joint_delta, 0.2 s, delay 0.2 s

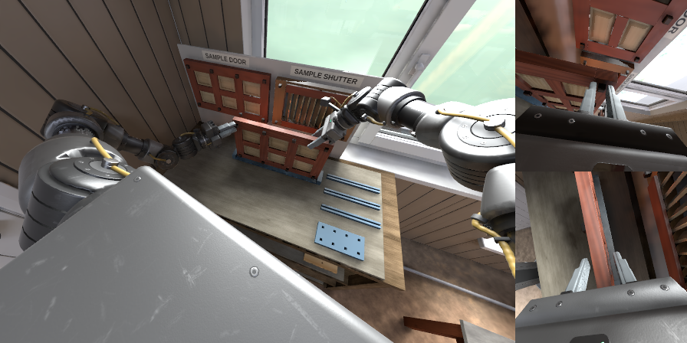R joints 98 -16 -134 43 -22 51 -99, 629 137 236, -12 49 -87, 98 22 -1, 44. L joints 40 77 -97 103 53 6 -20, 526 452 227, 93 -37 0, 0 0 100, 19. Torso joints 762. Base. Head 34 54. Camera 111 42 707, 48 33 -81, 56 -83 0

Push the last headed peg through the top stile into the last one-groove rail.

R528522510534495501501500 L480519494516523512494500 B500500500 E500500
